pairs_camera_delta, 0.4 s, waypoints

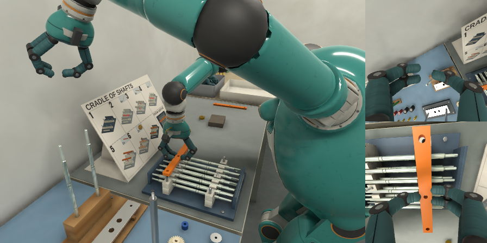R -15 127 817, 4 91 42, -93 -12 35, 16, tips 0 -18 129, 12 16 130, -12 16 130. L -283 -104 540, -51 72 46, 71 5 70, 19, tips 0 18 129, 12 -17 131, -12 -17 130. Base. Camera 554, 1 -90 -43

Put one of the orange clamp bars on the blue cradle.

R: position x=-2 y=+9 z=+4 rotation rx=+0.5 ry=-0.4 rz=+2.0 grip=-15 thumb thumb_x=+0 thumb_y=+18 thumb_z=-11 index index_x=+0 index_y=-16 index_z=-8 middle middle_x=+0 middle_y=-16 middle_z=-8 | L: grip=+1 thumb thumb_x=+0 thumb_y=+0 thumb_z=+0 index index_x=+0 index_y=+0 index_z=+0 middle middle_x=+0 middle_y=+0 middle_z=+0 | base forward=+0 left=+0 turn_left=+0.0
